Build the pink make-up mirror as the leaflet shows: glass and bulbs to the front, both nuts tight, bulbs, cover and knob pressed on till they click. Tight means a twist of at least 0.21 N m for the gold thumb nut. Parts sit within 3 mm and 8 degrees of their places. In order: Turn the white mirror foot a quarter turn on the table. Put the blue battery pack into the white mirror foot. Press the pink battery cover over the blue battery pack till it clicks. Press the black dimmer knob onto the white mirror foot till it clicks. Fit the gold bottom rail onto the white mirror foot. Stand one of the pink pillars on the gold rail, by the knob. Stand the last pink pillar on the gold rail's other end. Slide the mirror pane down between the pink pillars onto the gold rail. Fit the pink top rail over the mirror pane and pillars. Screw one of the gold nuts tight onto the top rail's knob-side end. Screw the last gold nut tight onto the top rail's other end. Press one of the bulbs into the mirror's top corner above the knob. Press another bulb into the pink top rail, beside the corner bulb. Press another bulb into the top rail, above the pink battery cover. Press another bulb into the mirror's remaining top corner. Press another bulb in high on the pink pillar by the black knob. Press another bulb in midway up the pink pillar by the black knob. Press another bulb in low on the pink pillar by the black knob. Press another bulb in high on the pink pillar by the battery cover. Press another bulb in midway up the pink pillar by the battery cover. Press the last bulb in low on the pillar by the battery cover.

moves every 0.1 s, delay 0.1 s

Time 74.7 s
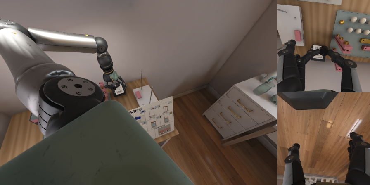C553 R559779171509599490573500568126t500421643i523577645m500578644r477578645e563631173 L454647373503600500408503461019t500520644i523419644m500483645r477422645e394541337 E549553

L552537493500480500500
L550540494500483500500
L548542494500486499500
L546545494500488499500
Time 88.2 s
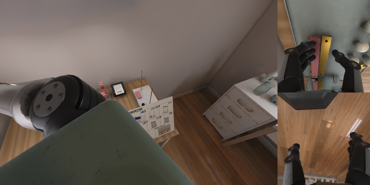C553 R560779171509599490573500568126t500421643i523577645m500578644r477578645e563632174 L367695359492600502531504405046t500533645i523469646m500469647r477470646e378573303 E549553

L474499491501500498500e500509488
L469499489501500497500e500508492
L467499489501500497500
L465499489501500498500
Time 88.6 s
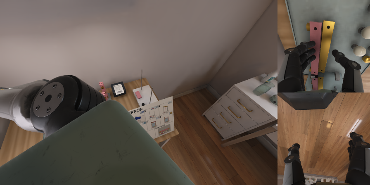C553 R560779171509599490573500568126t500421643i523577645m500578644r477578645e564632174 L353695355496600503531504405046t500533645i523469646m500469647r477470646e378575300 E549553

L469499491501500498500e504508503
L475499492e505512503
L484499494e504509503
L493499497500500500500
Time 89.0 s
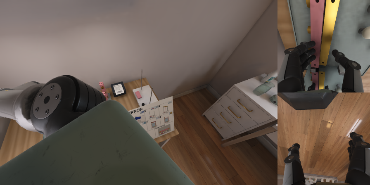C553 R560779171509599490573500568126t500421643i523577645m500578644r477578645e563632174 L342695352499600504531504405046t500533645i523469646m500469647r477470646e379578301 E549553

hold
hold
Lt500498500i500501500m500502500r500501500
Lt500495500i500505500m500505500r500505500
Lt500492500i500508500m500508500r500508500
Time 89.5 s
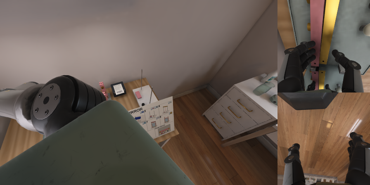C553 R560779171509599490573500568126t500421643i523577645m500578644r477578645e563632174 L341695352499600504531504405044t500532645i523469646m500470647r477470646e379579302 E549553

Lt500489500i500510500m500510500r500511500
Lt500497499i500501500m500501500r500501500
Lt500487496i500506498m500506498r500506498
Lt500498500i500502500m500502500r500502500
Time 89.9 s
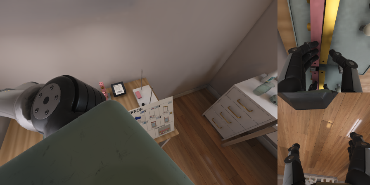C553 R560779171509599490573500568126t500421643i523577645m500578644r477578645e563632174 L342695352499600504531504405028t500524645i523477646m500478647r477479647e379579302 E549553

Lt500497501i500504501m500504501r500504501
L501499499m500502501
Lt500493498i500503499m500504499r500503499
L501497499t500483493i500509497m500509497r500509497
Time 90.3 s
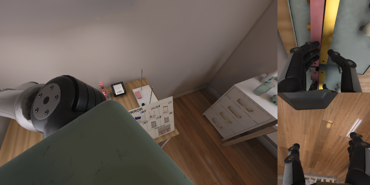C553 R560779171509599490573500568126t500421643i523577645m500578644r477578645e563632174 L342695352499600504531504405021t500520645i523480647m500481647r477481647e379579301 E549553

L501488500t500501501i500501500m500501500r500499500
L501479500m500498501r500497501
L501476499
L501479498
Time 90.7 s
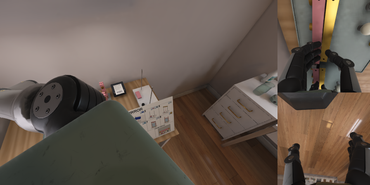C553 R560779171509599490573500568126t500421643i523577645m500578644r477578645e563632173 L342691352498600504531504405013t500515644i523483646m500484646r477484646e378576299 E549553

L500487499
L500495500m500499500
Lt500501500
hold
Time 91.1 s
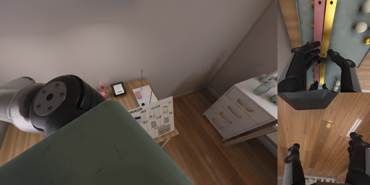C553 R560779171509599490573500568126t500421643i523577645m500578644r477578645e563632174 L341685352498600504531504405019t500519645i523482646m500483646r477482646e376572297 E549553

L502500498t500502500i500499500m500499500r500499500
L505506494500501500500t500505500i500495500m500495500r500495500
L508513489t500508500i500492500m500492500r500492500
L510517486500502500500t500510500i500490500m500490500r500490500
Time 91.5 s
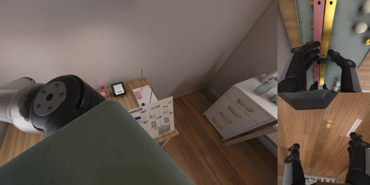C553 R560779171509599490573500568126t500421643i523577645m500578644r477578645e563632174 L342686351499600504531504405022t500521645i523481646m500481646r477481646e376573296 E549553

L511518486r500493500
L509518487500502500500
L508517490
L505513494
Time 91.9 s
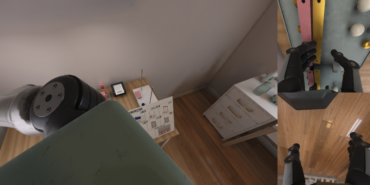C553 R560779171509599490573500568126t500421643i523577645m500578644r477578645e563632174 L346695346499600504528504404041t500530645i523472647m500471647r477471647e377577292 E549553

L502508498
L500505500
L500504500
hold
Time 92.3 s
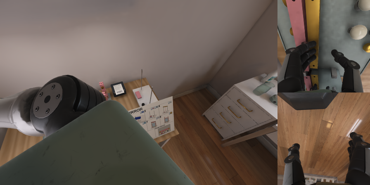C553 R560779171509599490573500568126t500421643i523577645m500578644r477578645e563632174 L347699344499600504528504404042t500531645i523471647m500471647r477471647e378580292 E549553

hold
L501501499499500500500
L501502498
L502502497
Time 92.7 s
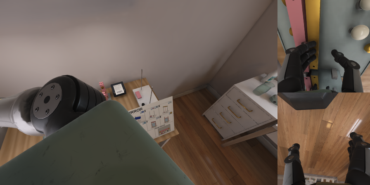C553 R560779171509599490573500568126t500421643i523577645m500578644r477578645e563632174 L347700345499600504528504404042t500531645i523471646m500471646r477471646e378581293 E549553

L502502495
L503502492i500500501
L504502489i500501501
L504502487m500501501
